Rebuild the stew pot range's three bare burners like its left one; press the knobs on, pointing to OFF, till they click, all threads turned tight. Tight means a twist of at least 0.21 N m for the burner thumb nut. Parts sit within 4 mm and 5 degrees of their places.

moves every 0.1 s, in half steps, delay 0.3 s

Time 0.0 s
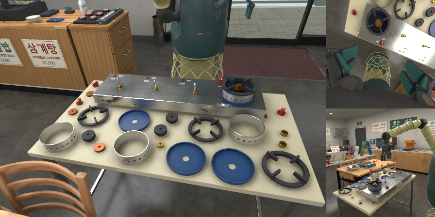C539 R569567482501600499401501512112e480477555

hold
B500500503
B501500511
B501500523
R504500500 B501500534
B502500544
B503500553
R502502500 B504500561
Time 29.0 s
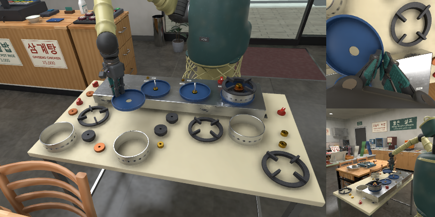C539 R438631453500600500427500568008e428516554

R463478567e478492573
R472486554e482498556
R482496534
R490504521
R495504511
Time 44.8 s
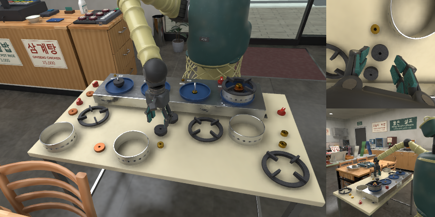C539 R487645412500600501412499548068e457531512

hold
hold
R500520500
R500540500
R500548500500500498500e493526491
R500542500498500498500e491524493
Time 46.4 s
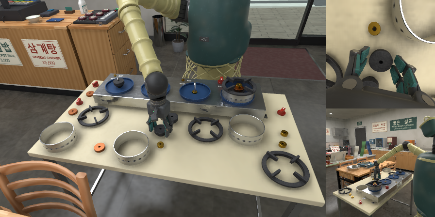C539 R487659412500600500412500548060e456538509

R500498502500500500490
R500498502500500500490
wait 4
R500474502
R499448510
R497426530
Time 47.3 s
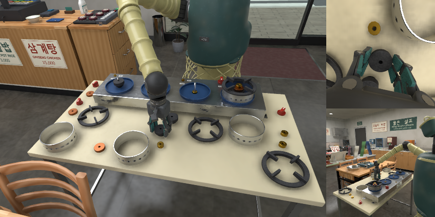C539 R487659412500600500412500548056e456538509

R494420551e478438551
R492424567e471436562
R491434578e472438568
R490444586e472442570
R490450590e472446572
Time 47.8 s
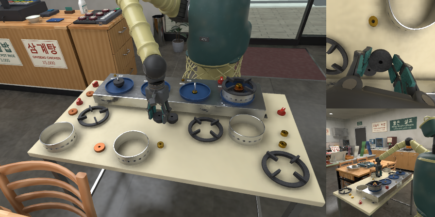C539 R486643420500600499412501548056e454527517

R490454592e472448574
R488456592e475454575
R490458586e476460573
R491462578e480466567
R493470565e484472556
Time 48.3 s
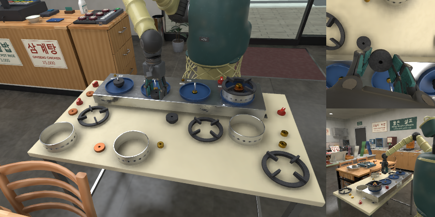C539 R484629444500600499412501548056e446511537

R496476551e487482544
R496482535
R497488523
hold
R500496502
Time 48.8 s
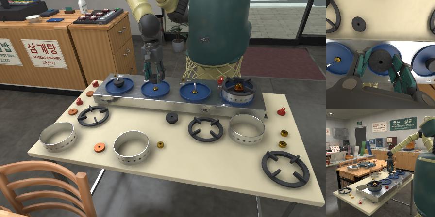C539 R482621462500600499412501547056e441502555

hold
hold
hold
hold
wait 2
R499502524
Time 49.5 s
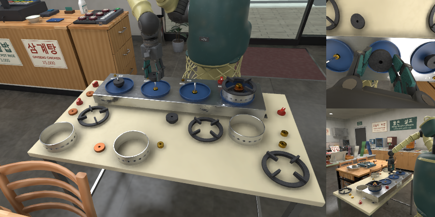C539 R482621464500600500412501547056e440501558

R497508547
R497514547e489498523
R499520530e489506509
R499524512502500500500
R500528504
R502540502
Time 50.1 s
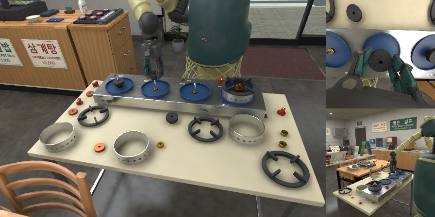C539 R481623472500600499412501547056e439499562

R500552500e501518470
R500546500e499518474
R500532502e500514482
R502514502
hold
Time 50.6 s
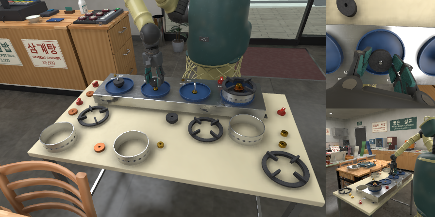C539 R481635473500600500412500547056e438503557

hold
hold
R500500500500500500512
hold
hold
hold
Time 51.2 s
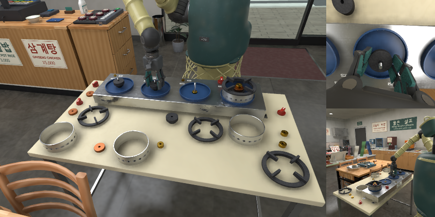C539 R481638473500600500412501547056e438504555

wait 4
R502502500
hold
hold
hold
R500474500
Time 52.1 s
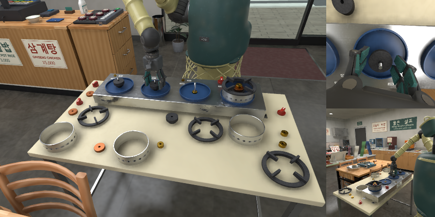C539 R481639473501600500412501547068e438505555

R500448498
R505434491e501480528
R512438479e506486513
R522462449e519498476
R537488423e533510438
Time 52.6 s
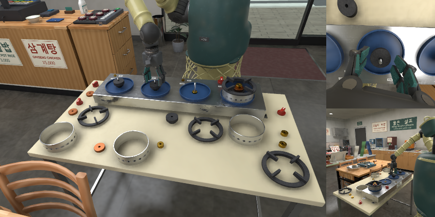C539 R481631473500600500412501547068e439502558

R544512410e541522417
R544526408e542530411
R542534411e542536413
R540540413e541542417
R537548421e537546421
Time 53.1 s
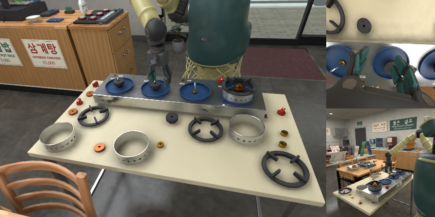C539 R489626455500600501412500547068e445503548

R533554436e532544432
R523554457e524538447
R513550474e514532464
R505538487e508522479
R502526496e503514488
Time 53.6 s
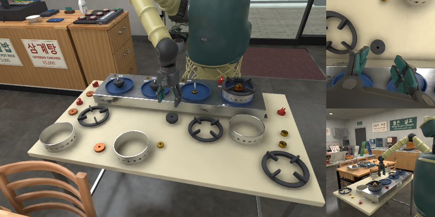C539 R499638434500600501412500547068e455514526

R500510500e500504496
R500502500e500500498
R500500500
hold
hold
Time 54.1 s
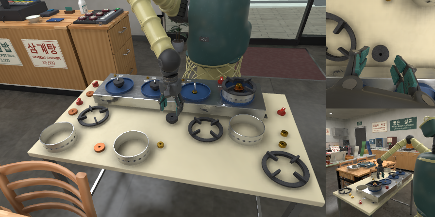C539 R500646431500600500412500548068e457520520

hold
R502520500500500502500
R502542500
R502548502e502526482
R500542502e498524486
R500534500e501518488
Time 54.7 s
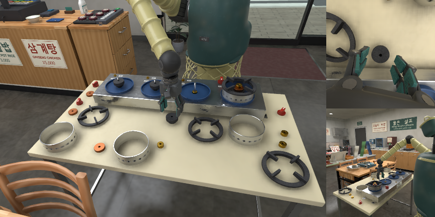C539 R500649431500600500412500547068e458520519

R502526500
R502514500
hold
R500498502
R500500502500500500460
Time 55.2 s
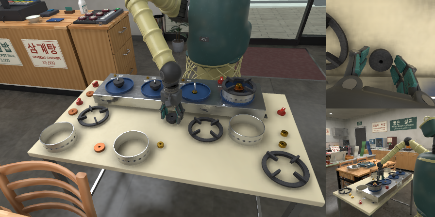C539 R500659431500600500412500548068e459526515

R500500500500500500460
R500500500500500500460
R500500500500500500490
R500498500500500500490
R500498500500500500490
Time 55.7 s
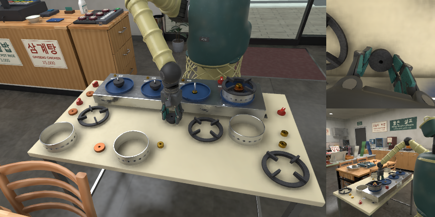C539 R500659431500600500412500548056e459526514

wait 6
R502474500
R502448502
R509422507e496458533
R516406516e496452539
R527406525e503444542
R538414536e509444541
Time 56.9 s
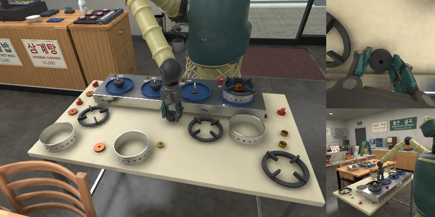C539 R500654431500600500412500548056e459523516

R550430547e517446538
R557442556e520448536
R559454558e522454532
R555464554e521460526
R545472545e518470520
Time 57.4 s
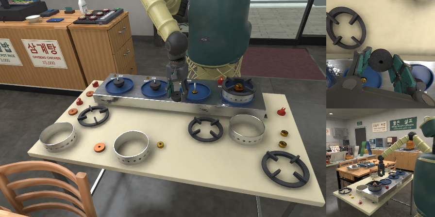C539 R509631440500600500412500547056e461508527

R536478536e514478517
R525484525e510486513
R516488514e505492507
R507492507
R502496502
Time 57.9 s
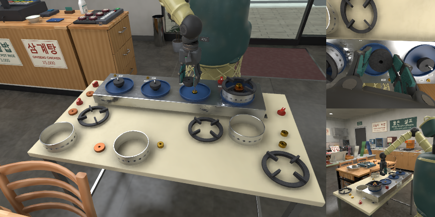C539 R523622453500600500412500547056e466498534

hold
hold
hold
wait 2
R514502520
R529508539
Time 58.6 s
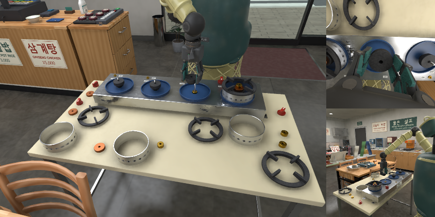C539 R525621455500600500412500547056e467497535

R528514535
R519520524e511500493
R507526511502500500500e503508488
R500528504e504512483
R500540500e507516477
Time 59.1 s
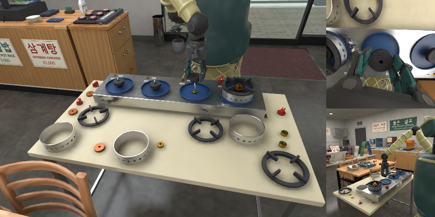C539 R530623461500600500412500547056e470494536

R502552500e511520471
R500548500e511518475
R500532500e508512483
R502512502e503506492
Re502500498
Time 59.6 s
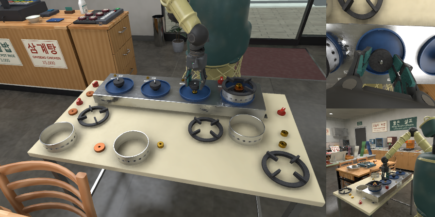C539 R530635462500600501412499547056e472498530

hold
hold
R500500500500500500512
hold
hold
hold
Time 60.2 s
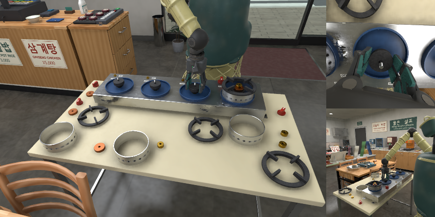C539 R530638462500600501412500547056e473500528

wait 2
R500474500
R500446500e487480530
R492428501e479476541
R478430501500500500489e473480543
R449448496e457490543
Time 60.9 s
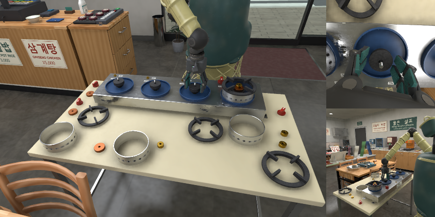C539 R530637462500600501412499547068e473499529

R421468495e442502541
R401488495e436512538
R395502496e436518536
R395510496e439522531
R395514494e443522529
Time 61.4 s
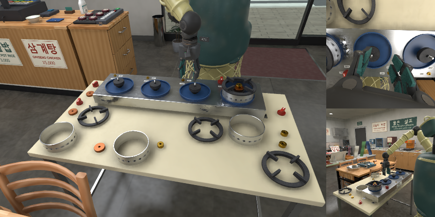C539 R520621462500600500412500547057e463495541

R397516494e447524526
R397518494e449526526
R395518496e449526526
R397516496e451528526
R397516494e455530525
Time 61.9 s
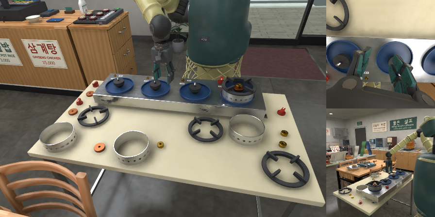C539 R490623460500600500412500547057e445501550

R397518494e458530523
R397518494e460530523
R397518496e462530520
R399516496e464532520
R399516494e466532518
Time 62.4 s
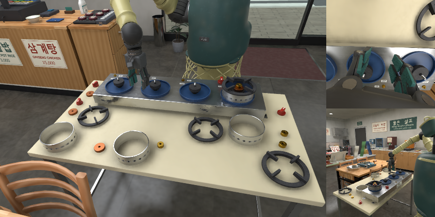C539 R461628459500600501412500548057e431510558

R397518494e468534516
R397516494e469534514
R397516494
R397518494
R399516494e475536507
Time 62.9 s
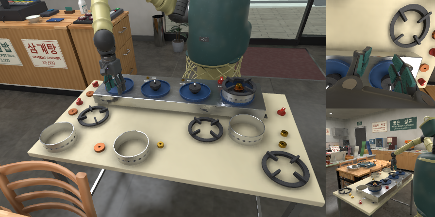C539 R432633458500600501412500548057e421520563

R399516494498500500500e474540505
R397518494e478540501
R399520494e481540494
R405522495e483542492
R413524494e486542487
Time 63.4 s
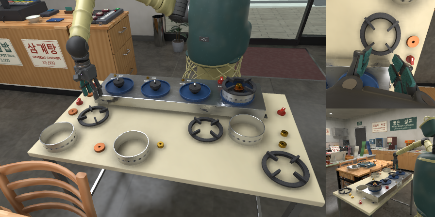C539 R402638457501600500412500548057e413530565

R431528494e490536487
R451528496e492530487
R471524497
R488516497
R498508498
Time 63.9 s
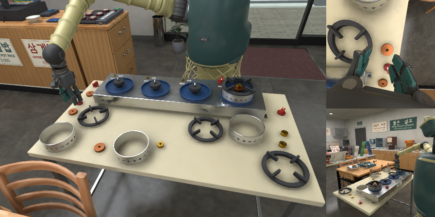C539 R377645456501600500412501548057e409542562

hold
hold
hold
hold
hold
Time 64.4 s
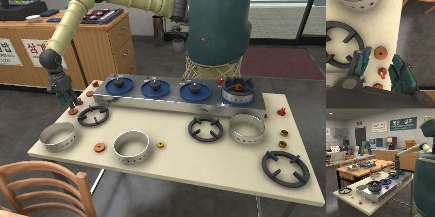C539 R372649456500600500412500548057e408545561

hold
hold
R502498500
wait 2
R502518498
R502536498
R500544500
R500540500
R502530500
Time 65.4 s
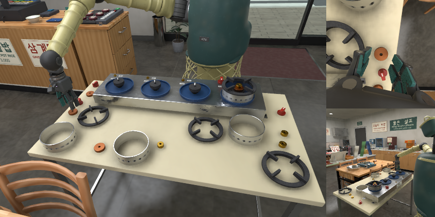C539 R373652456500600500412500548057e408546560

R502522502
R502512502
hold
R500498500
R500498500500500500460
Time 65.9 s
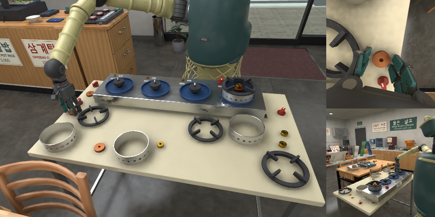C539 R373661456500600500412500548057e408550557

R500500500500500500460
R502500500500500500460e496506504
R502498500
hold
R502498500500500500460
R502498500500500502490
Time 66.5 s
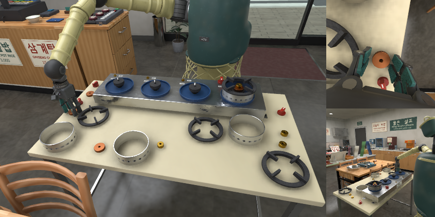C539 R373661456500600500412500548055e407551558

R502498500500500502490
R502498500500500500490
hold
hold
hold
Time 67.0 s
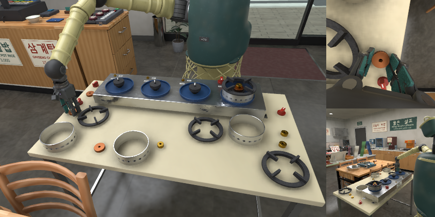C539 R373661456500600500412499548043e407551558

hold
R506472501
R515446506
R538428518
R562424529e504440548
R575430536e504440554
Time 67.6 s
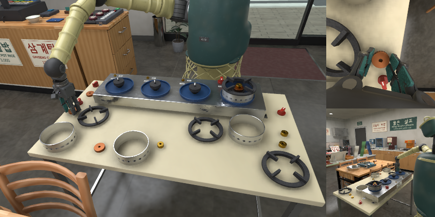C539 R373658456500600500412500548043e407550559

R579440539e508442551
R583448541e509446547
R587452542e511450545
R590456544e513452543
R587456542e513456541
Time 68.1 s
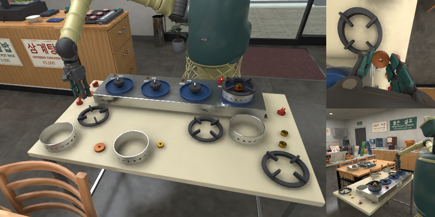C539 R392640464499600499412500548043e409533571

R585458540e515460539
R579462537e514464533
R564468531e513470527
R551474524e510478521
R536484518
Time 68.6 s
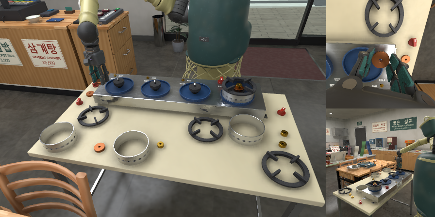C539 R415628475499600499412500548043e413520583

R523488511
hold
hold
hold
hold
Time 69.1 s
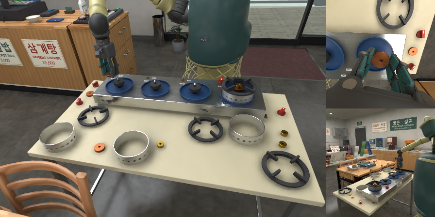C539 R426623480500600500412500548043e416514588

R502498500
hold
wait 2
R519504512
R537512522
R535518520
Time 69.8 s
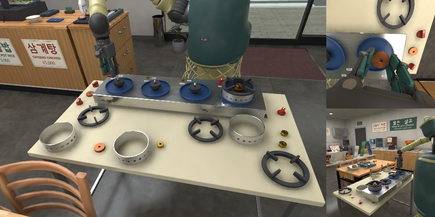C539 R426623480500600500412500548043e416514588

R521522512e496506496
R509526505
R502528502
R502526500
R502524500
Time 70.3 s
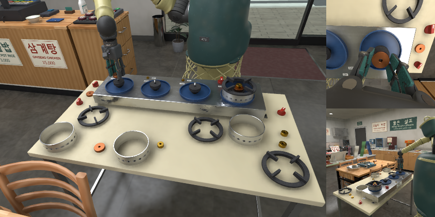C539 R433628484500600500412500547043e416513589

R502516500
hold
hold
R502500500500500500513
hold
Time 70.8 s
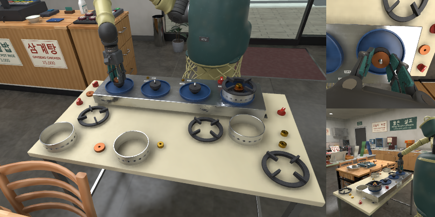C539 R433634484500600500412500547043e416515586

hold
hold
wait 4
R500500500
hold
hold
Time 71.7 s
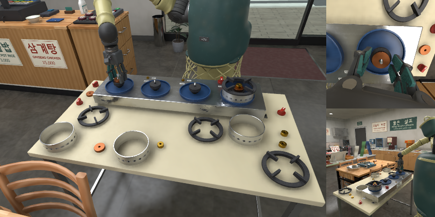C539 R433634484500600500412500547056e415515586

R500474500e501496512
R496450502e503490524
R475448507e498494532
R449462512e490504537
R423488517e480518537
R406508521e474530535
R402522523e473536531
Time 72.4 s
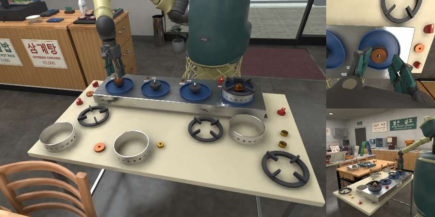C539 R430626485500600500412500547056e415514591

R402528521e475536525
R404536521e476538519
R410544521e477538513
R423556517e478538505
R437562513e482536498
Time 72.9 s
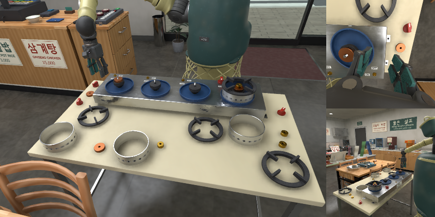C539 R405628491501600500412501547056e409522601

R459560511e485532494
R479552507
R492536501
R500524500
R502510500
